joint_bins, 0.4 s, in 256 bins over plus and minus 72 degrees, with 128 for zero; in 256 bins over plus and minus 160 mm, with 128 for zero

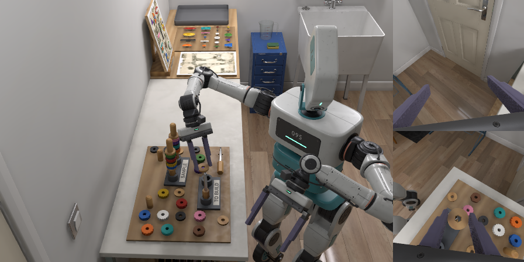R joints 119 70 -102 111 -60 74 -30, 438 -224 233, 16 47 -87, 94 -34 -1, 46. L joints 98 48 -71 117 -116 92 64, 556 200 303, 72 0 -69, 0 -100 0, 128. Torso joints 365. Base. Camera 1204 662 1335, -50 -60 -62, -75 66 -4

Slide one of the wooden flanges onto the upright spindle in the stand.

128 128 128 130 127 127 130 71 128 128 128 128 128 128 128 255 128 128 128 128
